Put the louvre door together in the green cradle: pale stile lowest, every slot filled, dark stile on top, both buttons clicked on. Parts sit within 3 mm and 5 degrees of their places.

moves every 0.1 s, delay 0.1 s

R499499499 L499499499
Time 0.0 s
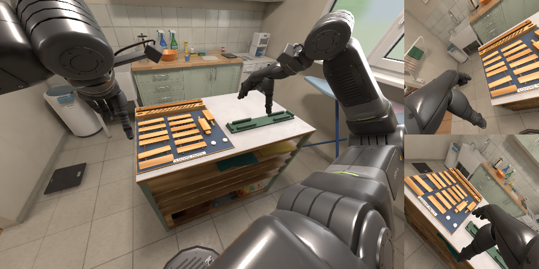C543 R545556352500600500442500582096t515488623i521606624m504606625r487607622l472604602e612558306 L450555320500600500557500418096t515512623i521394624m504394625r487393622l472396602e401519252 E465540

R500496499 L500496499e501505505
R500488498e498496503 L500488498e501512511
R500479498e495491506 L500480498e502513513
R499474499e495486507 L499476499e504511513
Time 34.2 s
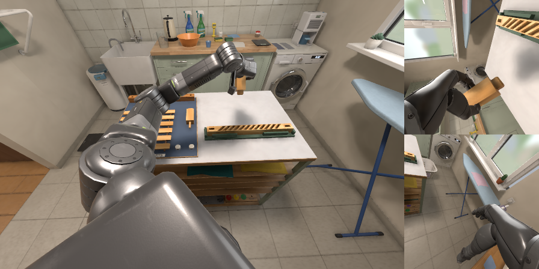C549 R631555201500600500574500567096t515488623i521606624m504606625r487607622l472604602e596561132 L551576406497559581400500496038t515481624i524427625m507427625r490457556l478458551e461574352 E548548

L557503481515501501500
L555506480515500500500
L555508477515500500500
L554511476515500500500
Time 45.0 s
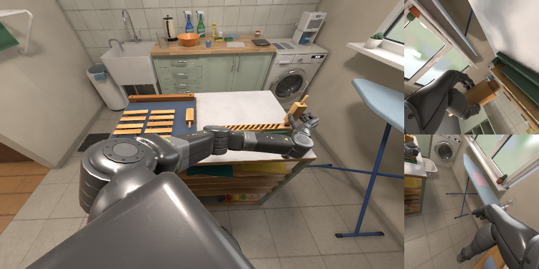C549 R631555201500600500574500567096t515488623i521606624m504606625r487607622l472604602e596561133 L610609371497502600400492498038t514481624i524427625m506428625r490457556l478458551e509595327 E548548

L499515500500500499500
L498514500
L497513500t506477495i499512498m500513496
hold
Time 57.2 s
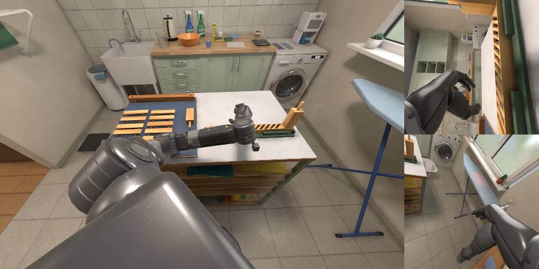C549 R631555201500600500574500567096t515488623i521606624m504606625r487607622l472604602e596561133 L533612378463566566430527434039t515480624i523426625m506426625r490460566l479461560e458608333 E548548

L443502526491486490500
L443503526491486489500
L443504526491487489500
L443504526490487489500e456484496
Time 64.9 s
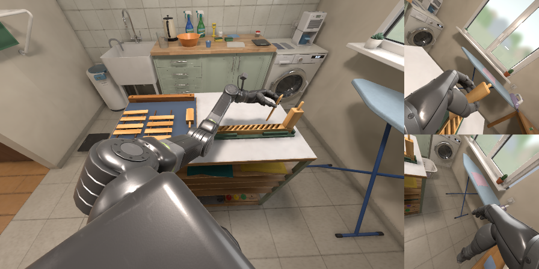C549 R631555201500600500574500567096t515488623i521606624m504606625r487607622l472604602e596561132 L590598380573513433432499427026t515475624i523433625m506433625r490457556l478458551e497602329 E548548

L519506487499501497500
hold
L501501498
hold
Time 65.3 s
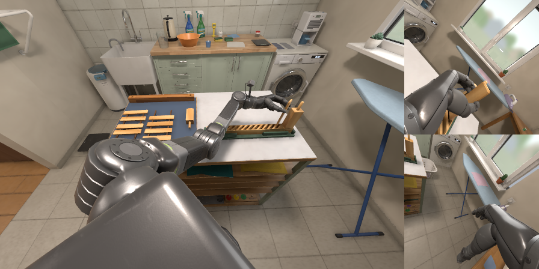C549 R631555201500600500574500567096t515488623i521606624m504606625r487607622l472604602e596561133 L595600377572511432431501427026t515475624i523433625m506433625r490457556l478458551e501602327 E548548

hold
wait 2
L498499501
L496499501
hold
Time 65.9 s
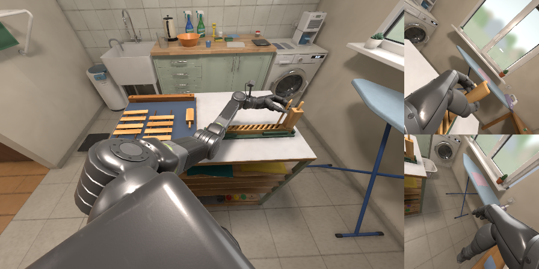C549 R631555201500600500574500567096t515488623i521606624m504606625r487607622l472604602e596561133 L595600376572511432431501427026t515475624i523433625m506433625r490457556l478458551e501602327 E548548

hold
hold
L503499497501499500500
L507500494502499501500
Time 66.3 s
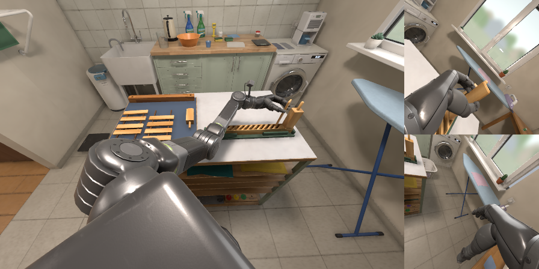C549 R631555201500600500574500567096t515488623i521606624m504606625r487607622l472604602e596561132 L595600376573511432432501427026t515475624i523433625m506433625r490457556l478458551e501603327 E548548

L506501495
L502502499501499500500
L499507500
L498512500
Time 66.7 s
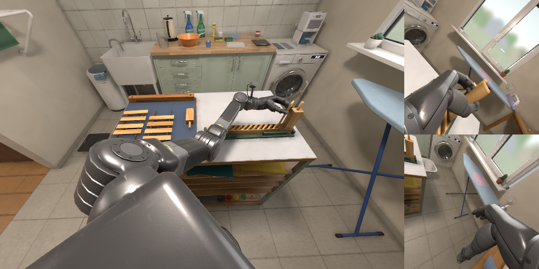C549 R631555201499600500574500567096t515488623i521606624m504606625r487607622l472604602e596561133 L597601375574513433433502426026t515475624i523433625m506433625r490457556l478458551e501603326 E548548

L499515500
L499515500
L499509500
hold
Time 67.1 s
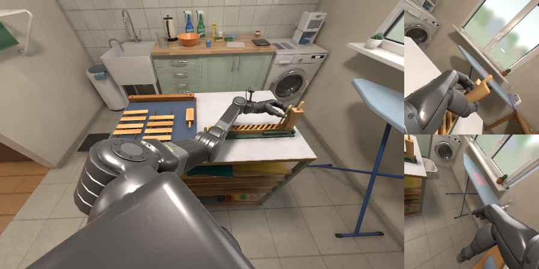C549 R631555201500600500574500567096t515488623i521606624m504606625r487607622l472604602e596561133 L597607375574513433433502426026t515475624i523433625m506433625r490457556l478458551e501604325 E548548

hold
L499500501t502482495i500509497m500508497
Lt501494499i500503499m500503499
Lt500501500i500499500m500499500
L499500500t499501500i499499500m500499500
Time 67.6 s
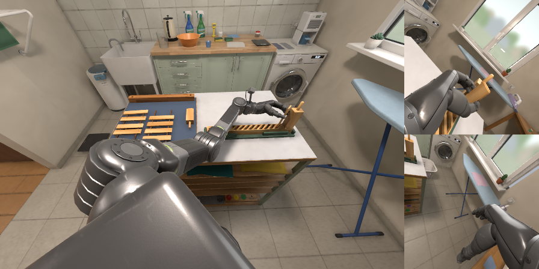C549 R631555201500600500574500567096t515488623i521606624m504606625r487607622l472604602e596561133 L597607375574513433433502426030t516477625i523432625m506432625r490457556l478458551e501603325 E548548

Lt499501500i499498500m500498500
Lt500502500i500498500m500498500
Lt500504500i500495500m500495500r500501501l500501501
L497499502r500501502
L491497508t500502500r500502506l501502505
L482494515500500501500i501499500r500501504l500501504
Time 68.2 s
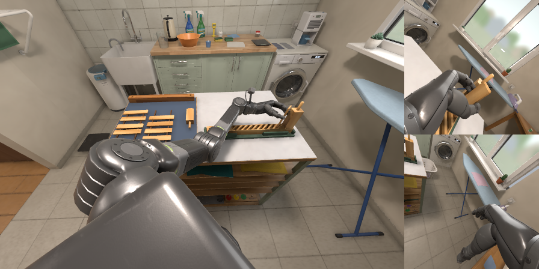C549 R631555201500600500574500567096t515488623i521606624m504606625r487607622l472604602e596561133 L596608375573513433433502426039t515480625i523427625m506427625r490458557l478459552e501603326 E548548

L469490522502498505500r500501507
L458486526504496510500r500501505l500501504
L449486525505494514500l501501504
L446489520505493515500l501501503
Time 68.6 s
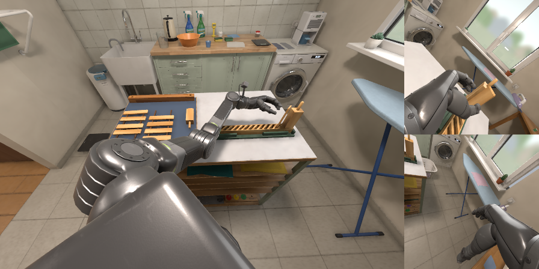C549 R631555201499600500574500567096t515488623i521606624m504606625r487607622l472604602e596561132 L584604384574522437435498424039t515481625i524426625m506426625r490460565l478461557e491604330 E548548

L443493516506493516500r500500501
L443495514506493517500
L442497512506493517500
L442500510506494516500
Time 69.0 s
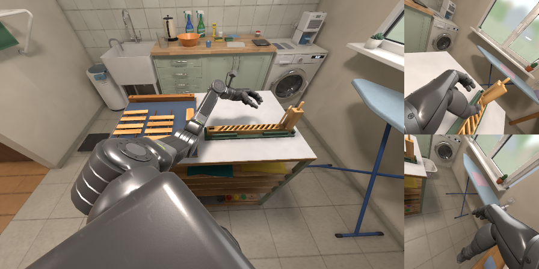C549 R631555201500600500574500567096t515488623i521606624m504606625r487607622l472604602e596561132 L562602391573544447445491417039t515481625i524426625m506426625r490460566l479461559e474607334 E548548

L441501509506494517500
L442502509506493517500
L443503508506493517500
L443504507506493516500
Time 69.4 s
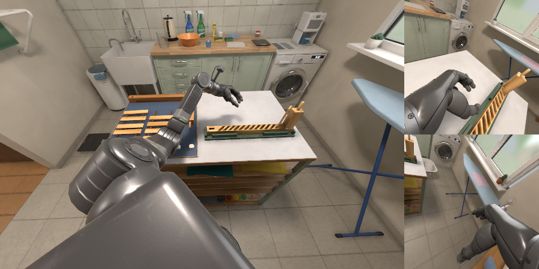C549 R631555201500600500574500567096t515488623i521606624m504606625r487607622l472604602e596561132 L539604395565564459456487411039t515481625i524426625m506426625r490460566l479461559e456606335 E548548

L444505506506494516500
L444506505505494517500
L444507505505493517500
L444507505506493517500e466493493
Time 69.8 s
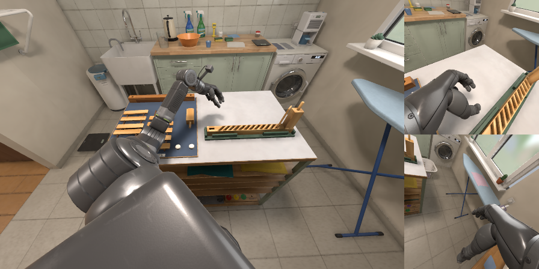C549 R631555201500600500574500567096t515488623i521606624m504606625r487607622l472604602e596561133 L516607398552580470468486406039t515481625i524426625m506426625r490460566l479461559e441603333 E548548

L444508505506493517500e468494491
L445509504506493517500
L445510504506493517500
L445511504506493517500
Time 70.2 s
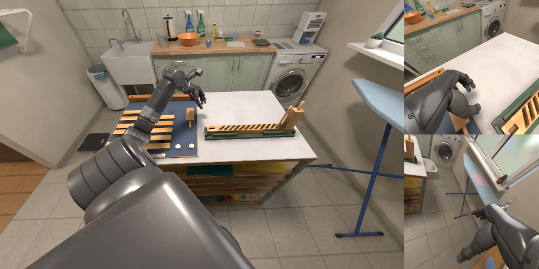C549 R631554201500600500574500567096t515488623i521606624m504606625r487607622l472604602e596561132 L492610400535592482481488403039t515481625i524426625m506426625r490460566l479461559e428600329 E548548

L446512504506493518500
L446513503506493518500
L447515503506493517500
L447516503506493517500
